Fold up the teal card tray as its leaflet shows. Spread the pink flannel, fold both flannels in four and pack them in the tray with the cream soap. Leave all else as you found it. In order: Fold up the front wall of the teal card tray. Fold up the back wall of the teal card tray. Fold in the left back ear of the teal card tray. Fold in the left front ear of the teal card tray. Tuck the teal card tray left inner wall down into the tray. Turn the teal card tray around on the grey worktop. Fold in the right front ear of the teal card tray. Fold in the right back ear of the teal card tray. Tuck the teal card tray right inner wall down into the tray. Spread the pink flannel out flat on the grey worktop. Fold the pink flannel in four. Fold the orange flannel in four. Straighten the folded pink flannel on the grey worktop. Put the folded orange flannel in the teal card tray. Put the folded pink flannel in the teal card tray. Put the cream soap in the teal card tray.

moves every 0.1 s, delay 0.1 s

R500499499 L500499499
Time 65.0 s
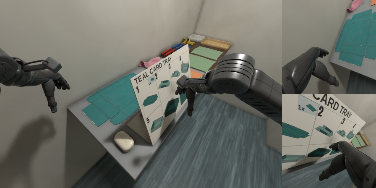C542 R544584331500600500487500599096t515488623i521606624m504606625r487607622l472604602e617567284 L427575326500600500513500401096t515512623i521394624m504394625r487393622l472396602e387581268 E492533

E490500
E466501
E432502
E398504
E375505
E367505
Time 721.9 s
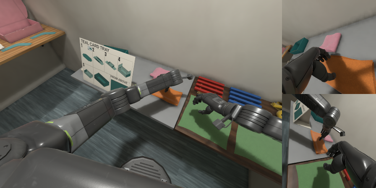C553 R571626325490596526465472590031t515524624i521570625m504570625r488570621l473572609e634565234 L539648379499600503517503402058t515489624i521417625m504417625r487417622l472414609e474595313 E514552

R498499497500499500500 L501505497498490499500l500499500e513488500
R498499499 L499505499t500501500e509492500
L500505499500497499500e505495500
L499505499e502497501
L499505499e502497501
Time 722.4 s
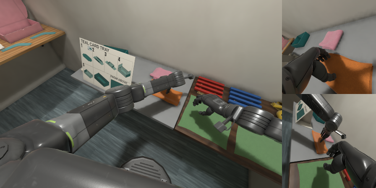C553 R571626323490596525464472589031t515524624i521570625m504570625r488570621l473572609e634565233 L539652378500600501528501404061t515491624i521416625m504415625r487415622l472413609e478591313 E514552

L498504499e502497501
L498505500e503497500
L499505500e503497500
L499506499e504498500
L500505499e503498500
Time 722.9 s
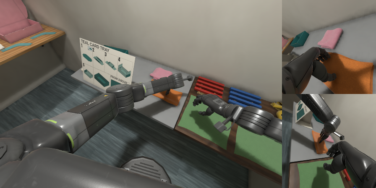C553 R571626324490596525464472589031t515524624i521570625m504570625r488570621l473572609e634565233 L539655378500600501528501404061t515491624i521416625m504415625r487415622l472413609e479590314 E514552

L499504499e503498499
L499503499
hold
hold
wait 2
L498500498i499499500
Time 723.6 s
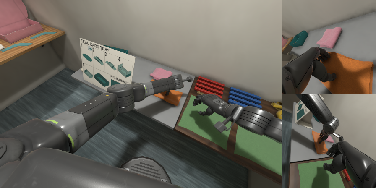C553 R571626324490596525464472589031t515524624i521570625m504570625r488570621l473572609e634565233 L540656378500600501528502404061t515491624i521416625m504415625r487415622l472413609e480589314 E514552

L498500496e497498503
L497500495t501501500e495497504
L497499494e495498504
L496499494499501500500
L495500493500502500500
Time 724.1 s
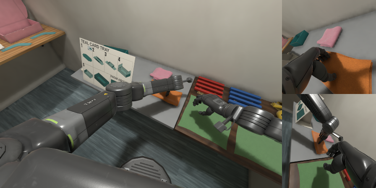C553 R571626324490596525464472589031t515524624i521570625m504570625r488570621l473572609e634565233 L539656376500600502528502404061t516491624i520415625m504415625r487415622l472413609e478589315 E514552

L495500492500504500500i501501500
L495500492500505500500t499501500
L495500491499507500500m501500499
L495500491500508500500
L495500490500509500500
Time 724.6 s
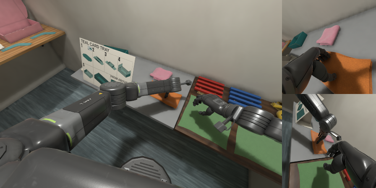C553 R571626323490596525464472589031t515524624i521570625m504570625r488570621l473572609e634565233 L537656373500600501520501402061t516491624i521415625m504415625r487415622l472413609e472590317 E514552

L495500491500509500500t499501500m500501500
L494500491500509500500
L494500491500510500500m499501501
L494500490499511500500t499501500i499501500
L494499490499512500500
